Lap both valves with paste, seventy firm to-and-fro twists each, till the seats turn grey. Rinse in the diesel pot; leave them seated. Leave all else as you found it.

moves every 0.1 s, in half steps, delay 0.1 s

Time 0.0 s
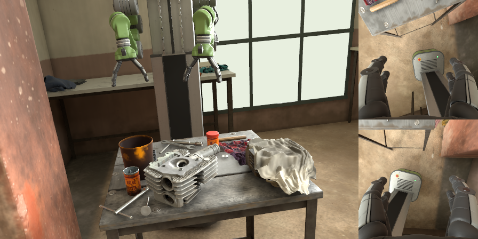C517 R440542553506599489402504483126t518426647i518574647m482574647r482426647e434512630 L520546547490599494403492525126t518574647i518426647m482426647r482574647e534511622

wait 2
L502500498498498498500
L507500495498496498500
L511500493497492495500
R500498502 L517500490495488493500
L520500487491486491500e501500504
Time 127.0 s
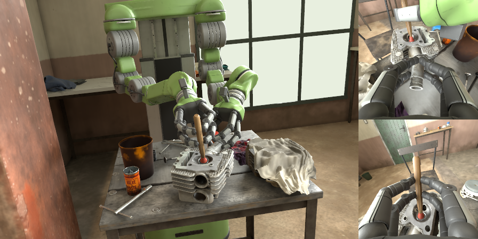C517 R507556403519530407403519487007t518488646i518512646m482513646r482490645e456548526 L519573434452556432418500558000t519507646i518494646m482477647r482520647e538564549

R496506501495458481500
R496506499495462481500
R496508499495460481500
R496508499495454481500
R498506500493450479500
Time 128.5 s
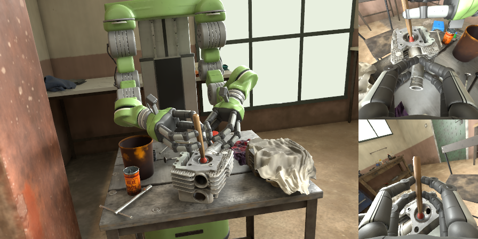C517 R506556403574512434435536433007t518489646i518512646m482513646r482490645e444555519 L519574434452556432418500558000t519507646i518494646m482477647r482520647e538564549

R511502506506548517500
R511502506506544517500
R512504504506544517500
R512504504506548517500
R510504503504550517500
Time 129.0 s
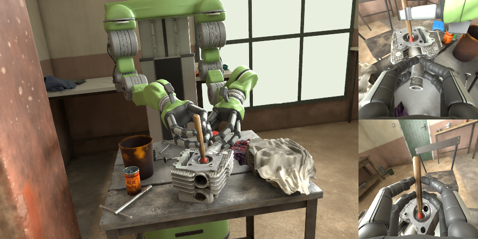C517 R507556403539526412409525467007t518489646i518512646m482513646r482490645e450545528 L519573434452556432418500558000t519507646i518494646m482477647r482520647e538564549

R508504501504546515500
R506504501502538512500
R504502501501526508500
R504502503501516504500
R502502502500508500500
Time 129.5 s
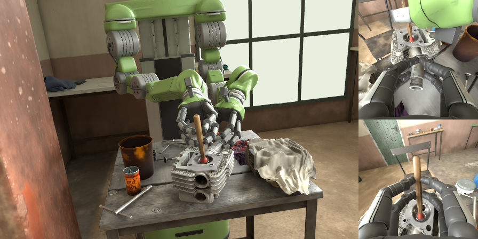C517 R507556403502532405401513502007t518489646i518512646m482513646r482490645e461544524 L519573434452556432418500558000t519507646i518494646m482477647r482520647e538564549

hold
hold
hold
hold
hold
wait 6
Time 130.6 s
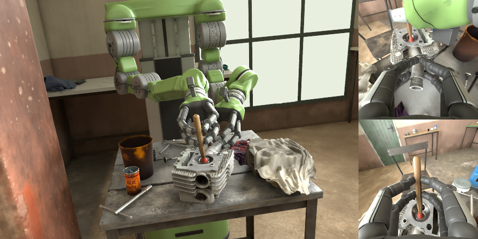C517 R507556403499532405401512505007t518489646i518512646m482513646r482490645e462544523 L519573434452556432418500558000t519507646i518494646m482477647r482520647e538564549

hold
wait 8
R500504500498496498500
R498504500499488494500
R498504502497478490500
R496504501496468487500
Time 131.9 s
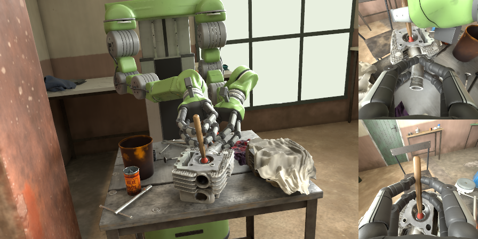C517 R507556403506532405401515499007t518489646i518512646m482513646r482490645e460544524 L519573434452556432418500558000t519507646i518494646m482477647r482520647e538564549

R496506501496460485500e457512518
R496506501495456481500
R494506501495458481500e463514507 Le500498498
R492506501494462483500i500463475r500530484
R496506499494464483500
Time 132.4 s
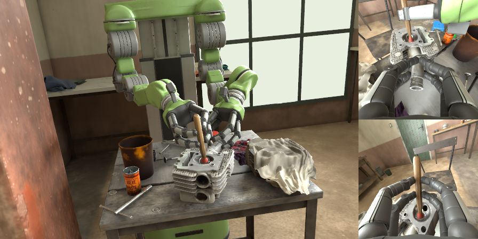C517 R507556403543525413411527464007t518489646i518512646m482513646r482490645e450546528 L519574434452556432418500558000t519507646i518494646m482477647r482520647e538564549

R496506499494460483500
R496506499495452481500
R496506499495452481500
R498504502495456481500
R500504502494466485500
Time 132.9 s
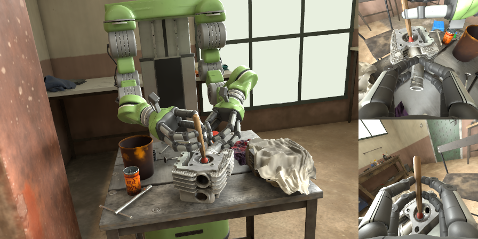C517 R506556403576512436437537432007t518488646i518512646m482513646r482489646e444555520 L519574434452556432418500558000t519507646i518494646m482477647r482520647e538564549

R500502502495476489500
hold
R503502505500502500500
R505502505503516505500
R507502505505528509500
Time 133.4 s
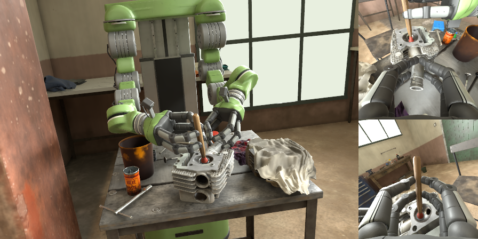C517 R506556403584506446448538424007t518489646i518512646m482513646r482490646e443555513 L519574434452556432418500558000t519507646i518494646m482477647r482520647e538564549

R507502507506538515500
R507502507506544517500
R509502505506546517500
R510502503506546517500
R510504503504542515500
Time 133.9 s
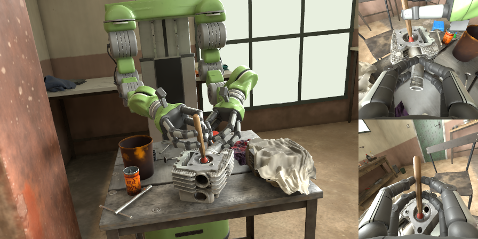C517 R507556403556521420418531452007t518489646i518512646m482513646r482490646e446551525 L519573434452556432418500558000t519507646i518494646m482477647r482520647e538564549

R512504504504542515500
R510504501506548517500
R508504501506550517500
R506504501504546517500
R506502501502536512500
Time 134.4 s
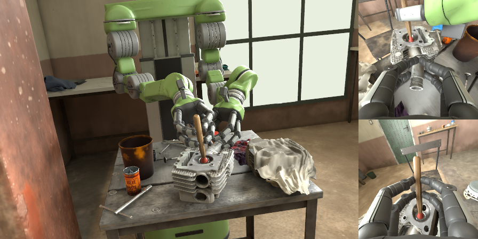C517 R507556403515531406402518490007t518489646i518512646m482513646r482490646e455544527 L519573434452556432418500558000t519507646i518494646m482477647r482520647e538564549

R504502501501524506500
hold
R502502502498498498500
R500504502497486494500
R498504502496474487500
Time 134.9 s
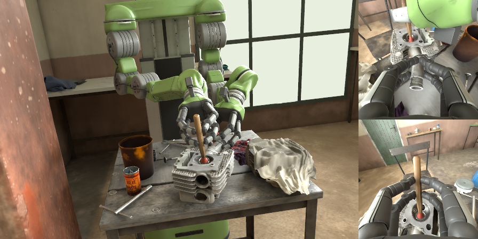C517 R508556403504532405401514501007t518488646i518512646m482513646r482490646e461544524 L519574434452556432418500558000t519507646i518494646m482477647r482520647e538564549

R496506501496464483500
R495506503495456481500
R495506503495454481500
R494506501495458481500
R494508499494460483500
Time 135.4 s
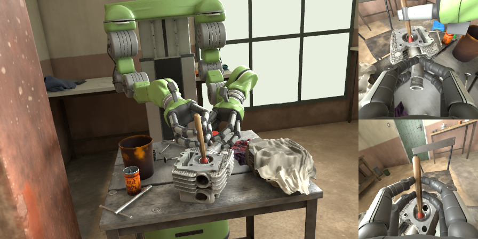C517 R507556403541526412410526465007t518488646i518512646m482513646r482490646e450543528 L519574434452556432418500558000t519507646i518494646m482477647r482520647e538564549

R496508499495458481500r500530482
R498506500495452479500
R498506500493450479500
R498504500493456481500
R498504502496466485500
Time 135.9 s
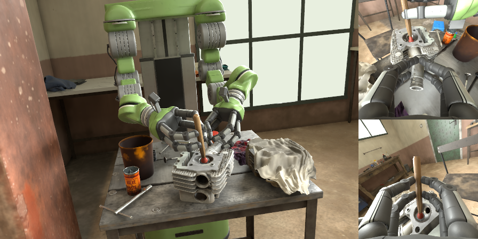C517 R506556403576512436436537432007t518489646i518512646m482513646r482490645e445553520 L519574434452556432418500558000t519507646i518494646m482477647r482520647e538564549

R500502502497476490500
hold
R503502505500500500500
R505502507501514504500
R507502507503526508500
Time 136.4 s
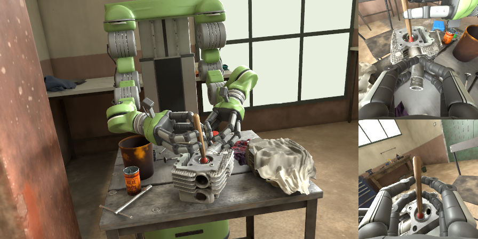C517 R506556403583507445446538425007t518489646i518512646m482513646r482490645e443554513 L519574434452556432418500558000t519507646i518494646m482477647r482520647e538564549

R507502505506536513500
R509504505508544517500
R509502505506548517500
R509504505504546517500
R511502506504544517500
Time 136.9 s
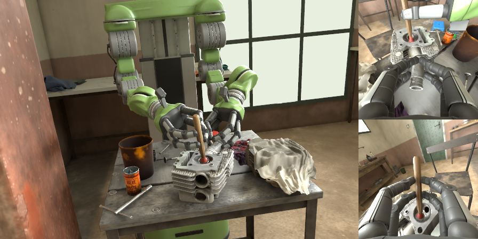C517 R506556403556521420418531452007t518489646i518512646m482513646r482490645e446549525 L519573434452556432418500558000t519507646i518494646m482477647r482520647e538564549

R512504504506546517500
R512504502505550519500
R508504501505552519500
R506504501504546515500
R506502501503534510500
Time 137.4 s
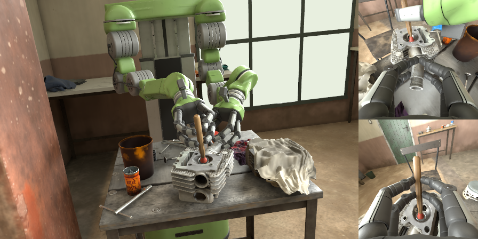C517 R507556403515531406402517490007t518489646i518512646m482513646r482490645e455541527 L519574434452556432418500558000t519507646i518494646m482477647r482520647e538564549

R504502503501524506500
R502502502500514502500
hold
Re509554491
hold
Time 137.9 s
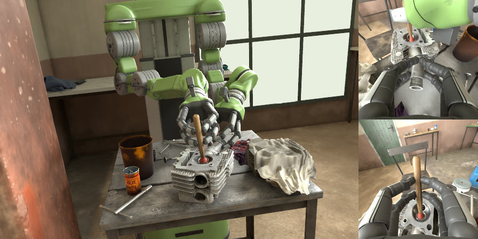C517 R507556403499532405401512505007t518489646i518512646m482513646r482490645e462541524 L519573434452556432418500558000t519507646i518494646m482477647r482520647e538564549

hold
Rr499529483
hold
R502504500498498498500
R502504500499494496500
R500504502499484492500e481522509 Le500498500
R498504502498472488500e468534516 Le500496500
R497506504496464483500
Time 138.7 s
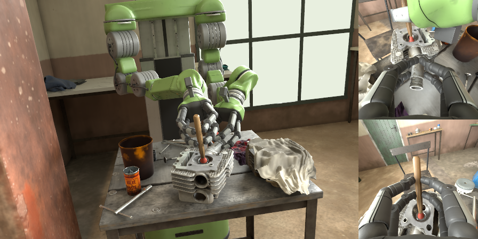C517 R507556403505532405401514499007t518489646i518512646m482513646r482490645e459543525 L519574434452555432418500558000t519507646i518494646m482477647r482520647e538564549

R497506504495458481500
R498506502495456481500
R496506501495460481500
R494506499494462483500
R496506499494462483500
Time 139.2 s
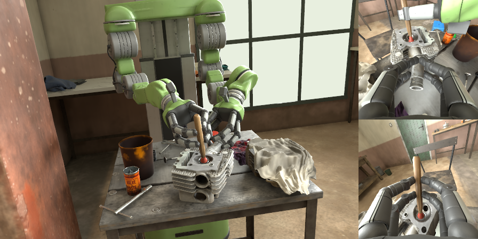C517 R507556403543525413411527463007t518489646i518512646m482513646r482490645e449544528 L519574434452556432418500558000t519507646i518494646m482477647r482520647e538563549

R498506500495456481500m499462475
R498506500495450479500
R498506500493452481500
R500504500494462483500m499463476
R502504502496474487500
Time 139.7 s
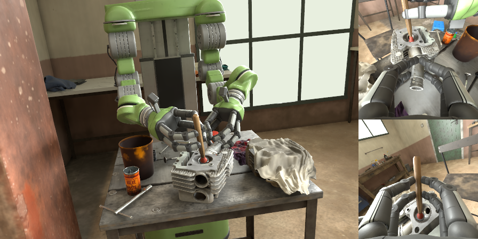C517 R506556403574513434434536434007t518489646i518512646m482513645r482490645e444554518 L519574434452556432418500558000t519507646i518494646m482477647r482520647e538563549

R502502502497484492500
R504502503500496498500
R505502505501510504500
R509502507503522508500
R509502505507532511500
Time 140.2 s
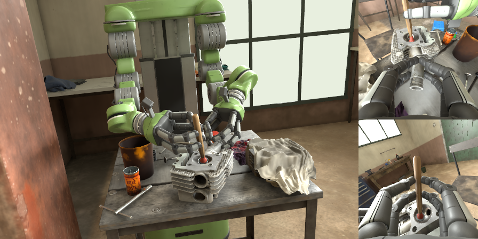C517 R506556403582507444446538425007t518489646i518512646m482513645r482490645e443554514 L519574434452556432418500558000t519507646i518494646m482477647r482520647e538563549

R511504506508542515500
R511504506506548517500
R511502506506546517500
R512502504506544517500i499463474m499463477r499529484
R514504504504544517500
